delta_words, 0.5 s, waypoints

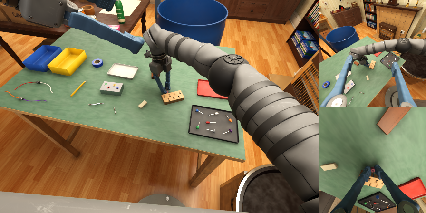R 28 555 523, 17 98 -14, 64 0 77, 12. L -80 151 331, 64 56 52, 49 22 -84, 124. Camera 578, 0 80 60, 100 0 0

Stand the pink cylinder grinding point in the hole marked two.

R right 0 ccw 1 close 12 L right 0
